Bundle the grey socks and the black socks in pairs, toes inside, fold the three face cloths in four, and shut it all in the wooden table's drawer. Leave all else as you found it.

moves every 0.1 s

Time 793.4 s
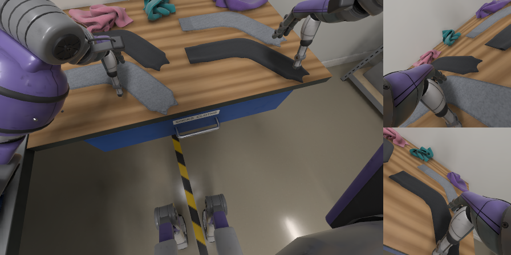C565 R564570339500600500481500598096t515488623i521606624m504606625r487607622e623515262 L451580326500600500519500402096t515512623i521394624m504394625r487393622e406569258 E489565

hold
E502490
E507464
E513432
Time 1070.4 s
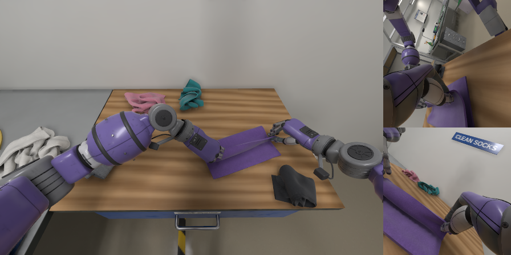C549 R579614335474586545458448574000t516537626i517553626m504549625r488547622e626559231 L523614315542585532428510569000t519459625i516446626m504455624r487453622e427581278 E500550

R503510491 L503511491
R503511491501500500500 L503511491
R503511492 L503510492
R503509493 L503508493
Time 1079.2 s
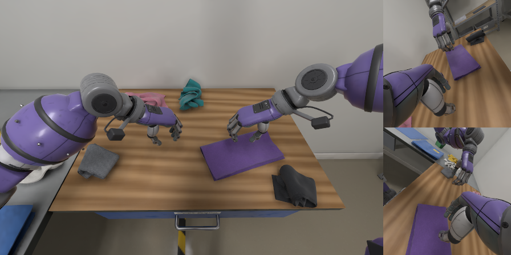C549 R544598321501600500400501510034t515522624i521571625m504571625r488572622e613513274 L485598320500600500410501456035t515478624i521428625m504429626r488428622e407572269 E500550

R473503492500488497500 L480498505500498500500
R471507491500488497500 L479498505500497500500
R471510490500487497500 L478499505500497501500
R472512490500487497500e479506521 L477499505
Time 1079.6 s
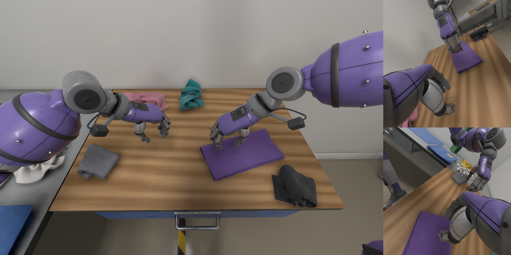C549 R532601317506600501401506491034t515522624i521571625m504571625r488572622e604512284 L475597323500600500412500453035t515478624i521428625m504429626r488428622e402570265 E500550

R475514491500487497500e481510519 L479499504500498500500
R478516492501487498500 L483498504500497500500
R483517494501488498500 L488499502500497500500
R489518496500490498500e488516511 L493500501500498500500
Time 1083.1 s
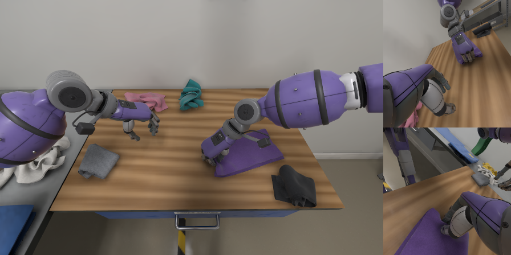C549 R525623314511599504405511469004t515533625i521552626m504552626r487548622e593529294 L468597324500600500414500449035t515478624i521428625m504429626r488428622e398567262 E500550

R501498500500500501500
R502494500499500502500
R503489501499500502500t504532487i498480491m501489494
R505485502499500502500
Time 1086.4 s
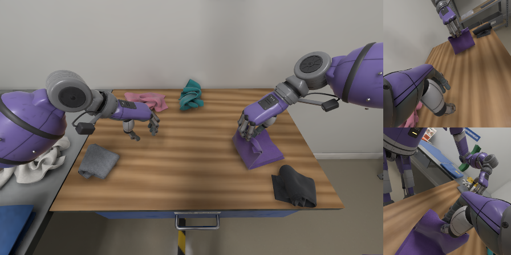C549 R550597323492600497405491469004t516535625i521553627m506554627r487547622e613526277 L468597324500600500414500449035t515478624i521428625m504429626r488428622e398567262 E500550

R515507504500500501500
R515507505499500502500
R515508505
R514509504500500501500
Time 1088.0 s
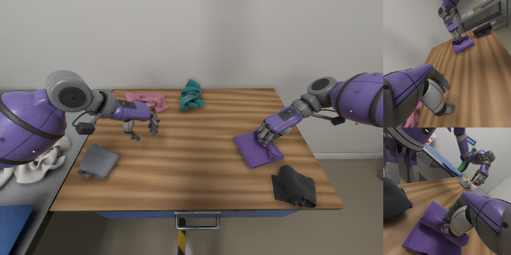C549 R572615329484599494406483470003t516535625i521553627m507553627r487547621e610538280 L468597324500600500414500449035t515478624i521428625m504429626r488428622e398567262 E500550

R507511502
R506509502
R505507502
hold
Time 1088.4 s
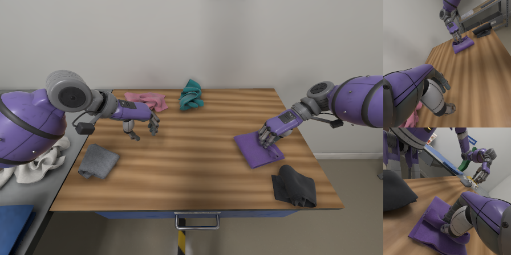C549 R574619330484599494406483470003t516535625i521553627m507553627r487547621e608539282 L468597324500600500414500449035t515478624i521428625m504429626r488428622e398567262 E500550

hold
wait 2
R502501500
R503501501
R504501501
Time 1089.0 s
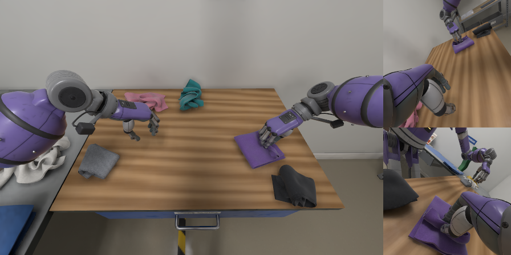C549 R575619331484599495406483470003t516535625i521553627m507553627r487547621e608539283 L468597324500600500414500449035t515478624i521428625m504429626r488428622e398567262 E500550

R505501501
R507501502
R507501502
R506501502
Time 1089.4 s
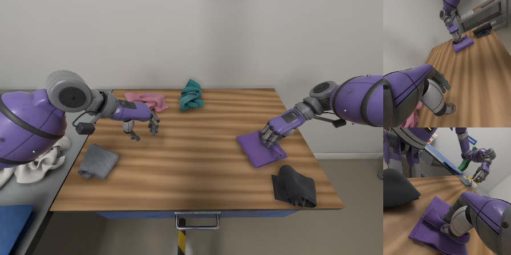C549 R577619331484599495406483470003t515535625i521553627m507553627r487547621e607539283 L468597324500600500414500449035t515478624i521428625m504429626r488428622e398567262 E500550

R505501501
R505501501
R504501501
hold
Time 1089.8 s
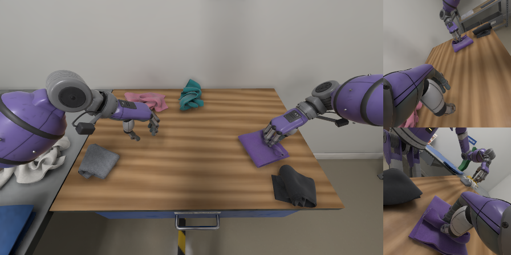C549 R579619332484599495406483470003t515535625i521553627m507553627r487547621e606539284 L468597324500600500414500449035t515478624i521428625m504429626r488428622e398567262 E500550

hold
R502501501500500501500
R503501501t502521492i499488495m498494495r500506501
R503500501t500503498i500504499m498509499r499516501
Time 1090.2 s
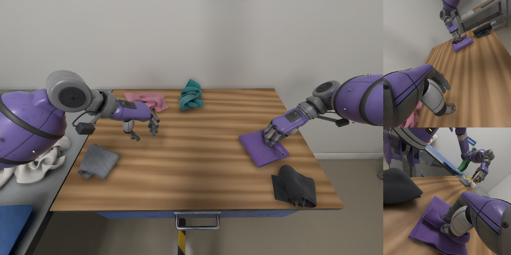C549 R580619332483598495406482470004t515535625i521554627m506554627r487548622e606539284 L468597324500600500414500449035t515478624i521428625m504429626r488428622e398567262 E500550

R503500501t500490500i500515500m498515498r499519500
R503499501t500487500i500514499m499515499r501513500
R503499501t500487500i500514498m499510499r501510499
R503499501t500495500i500506499m500503500
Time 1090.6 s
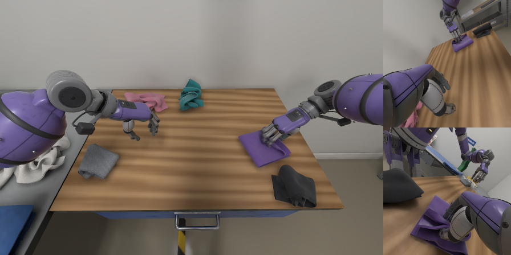C549 R581619333483598495406482470031t515523624i521569625m504570625r488567622e606539285 L468597324500600500414500449035t515478624i521428625m504429626r488428622e398567262 E500550

R503499501i500501500
R503499501t500501500r500501500
R503499501
Rt500501500
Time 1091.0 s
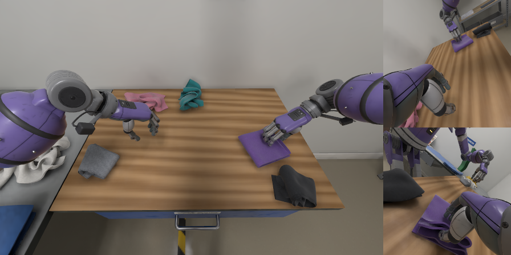C549 R582619333483598495406482470033t515523624i521571625m504570625r488571621e605539285 L468597324500600500414500449035t515478624i521428625m504429626r488428622e398567262 E500550

R502499500
hold
R502499501500500499500
R504499502500500498500
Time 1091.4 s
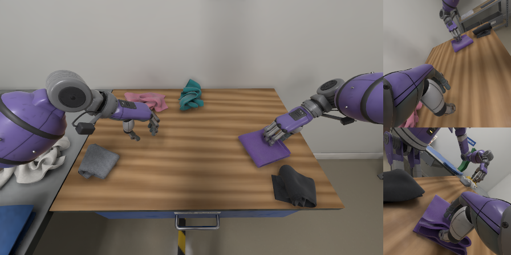C549 R583618333483598495406483470032t515523624i521570625m504570625r488571621e605539285 L468597324500600500414500449035t515478624i521428625m504429626r488428622e398567262 E500550

R507499502501500498500
R510498503502500496500
R512496504502500495500
R509492503501503495500
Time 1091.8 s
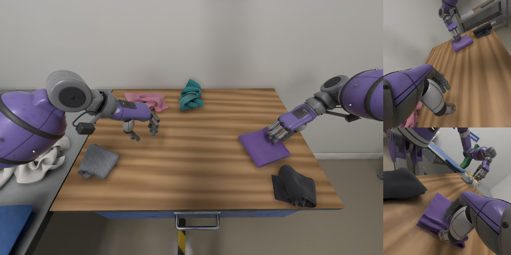C549 R587617335489599497406488469032t515523624i521570625m504570625r488571621e605538285 L468597324500600500414500449035t515478624i521428625m504429626r488428622e398567262 E500550

R506488502501506495500
R503483501501507494500
R502479500501507494500
R501478500501508496500
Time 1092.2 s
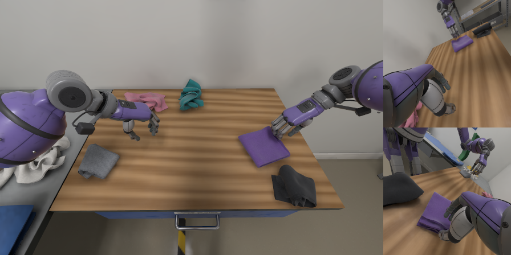C549 R589610335497600499402497479032t515523624i521570625m504570625r488571621e610530281 L468597324500600500414500449035t515478624i521428625m504429626r488428622e398567262 E500550

R500479500501509497500
R498479500501509499500
R497481499500509500500
R497483498499509500500
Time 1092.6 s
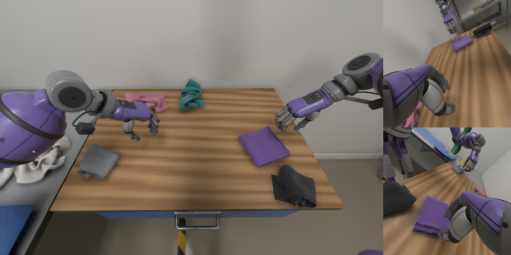C549 R589601335500600500400500492032t515523624i521570625m504570625r488571621e615523275 L468597324500600500414500449035t515478624i521428625m504429626r488428622e398567262 E500550

R496484499500509500500
R496487499500507500500
R497492499500504500500
R498496500500502500500
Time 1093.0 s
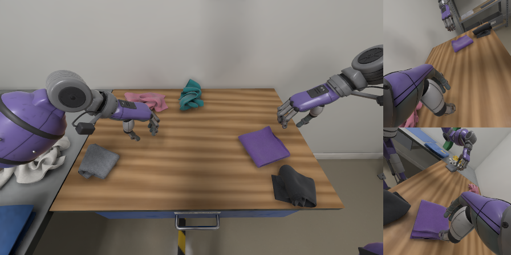C549 R587596335500600500400500503032t515523624i521570625m504570625r488571621e617520271 L468597324500600500414500449035t515478624i521428625m504429626r488428622e398567262 E500550

hold
hold
L500500506500498500500t500502500i500498500m500497500r500497500
L499500512500496499500t500504500i500495500m500495500r500495500
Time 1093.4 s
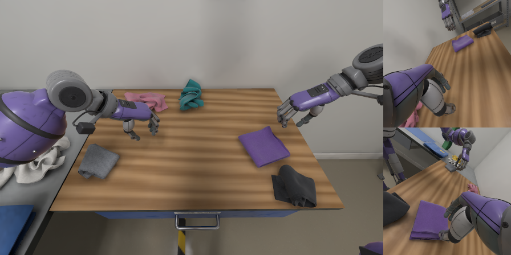C549 R587595335500600500400500503032t515523624i521570625m504570625r488571621e617520270 L468597325500600500415500448036t515479624i521428625m504428626r488428622e398567262 E500550

R500500500 L499500519500495499500t500504500
L498500524501494499500
L498501529501493499500
L498501532502492499500
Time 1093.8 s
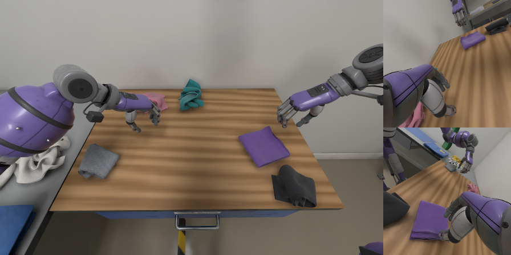C549 R587595335500600500400500503032t515523624i521570625m504570625r488571621e617520270 L468597335502600501419502441044t515482624i521424625m504424626r488424622e402569267 E500550

L498501532502491499500
L498500531502491499500
L498501531502491499500
L498502531501492499500
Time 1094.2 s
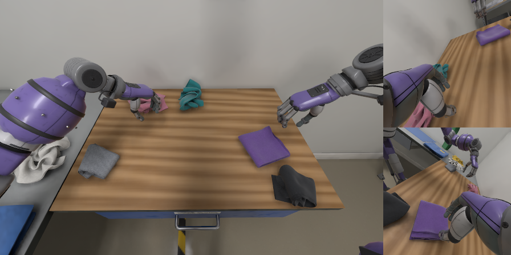C549 R587595335500600500400500503032t515523624i521570625m504570625r488571621e617520270 L467597349503600503428505431044t515482624i521424625m504424626r488423622e407569273 E500550

L499502530501492499500
L499502531502491499500
L498503530501490500500
L498505529500490500500
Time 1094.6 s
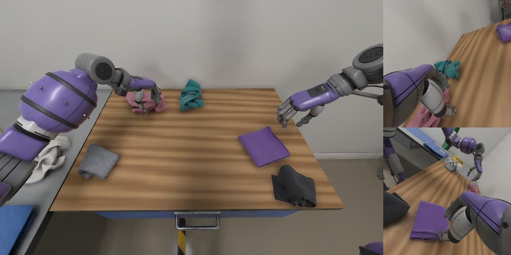C549 R587595335500600500400500503032t515523624i521570625m504570625r488571621e617520270 L466599363504600504438506422044t515482624i521424625m504424626r488423622e414569279 E500550

L498508529500489500500
L499512529500488501500
L499514526500489502500
L499514523500491501500
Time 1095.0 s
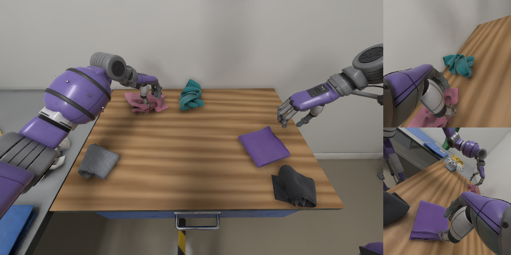C549 R587595335500600500400500503032t515523624i521570625m504570625r488571621e618520270 L465603375502600503452504413044t515482624i521424625m504424626r488423622e423568286 E500550

L499511518500493501500
L499507513500494501500
L500503506
L500502501
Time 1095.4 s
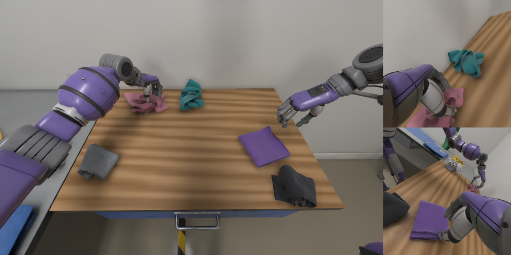C549 R587595335500600500400500503032t515523624i521570625m504570625r488571621e617520270 L465607381501600503459503409044t515482624i521424625m504424626r488423622e428568289 E500550

hold
hold
L502502502500499500500t500496500i500503500m500504500r500504500
L505504505500497500500i500502500m500502500
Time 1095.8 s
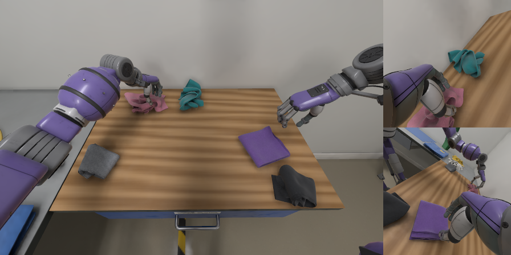C549 R587595335500600500400500503032t515523624i521570625m504570625r488571621e617520270 L465607381501600503460503409042t515482624i521424625m504425626r488424622e428568289 E500550

L508506507499496500500t501489498i499506499m500503499
L509508508499495500500t500499500i500501500
L509510508499494501500t500495499i500504499m500503499
L509512507499493501500t500504501i500500501m500501500
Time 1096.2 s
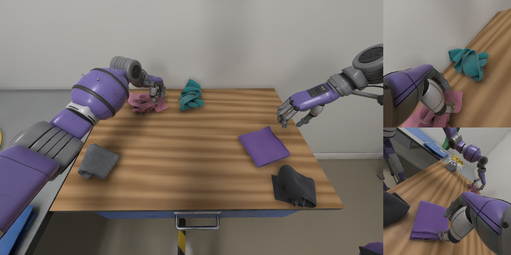C549 R587596335500600500400500503032t515523624i521570625m504570625r488571621e617520270 L469611384501600501467502406033t515476624i521428625m504428625r488427622e434567291 E500550

L508513506499493500500m500500501
L506514505499493500500t500504501
L504515503
L503516502
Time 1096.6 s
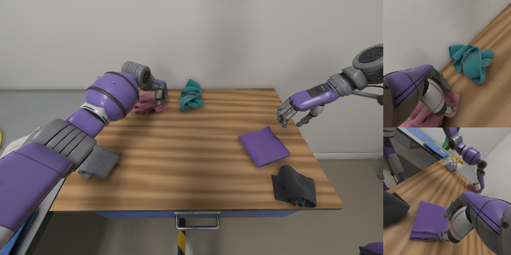C549 R587595335500600500400500503032t515523624i521570625m504570625r488571621e617520270 L472617386500600500475500403036t515479625i521428626m504428626r488427622e440568293 E500550

L502515501
L501514500
L500512500
L500508500
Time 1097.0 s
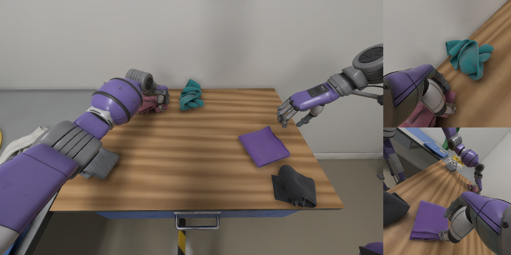C549 R587595335500600500400500503032t515523624i521570625m504570625r488571621e617520270 L472623387500600500475500403036t515479625i521428626m504428626r488428622e442569293 E500550

L500506500
Lm500499500r500499500
hold
hold
Lt500494500i500507500m500504501r500505500
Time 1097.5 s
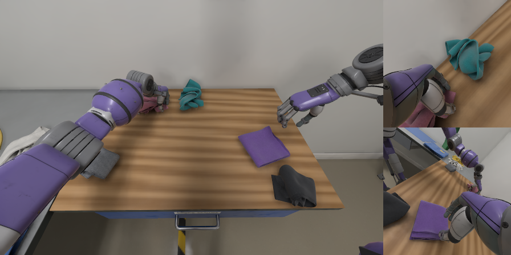C550 R581594333500600500400500504032t515523624i521570625m504570625r488571621e610518269 L466622387500600501474501403036t515479625i521428626m504429625r488428621e436568293 E500550

hold
Lt500494500i500508500r500505500
Lt500495499i500508499m500505500r500505500
Lt500495499i500508499r500505500
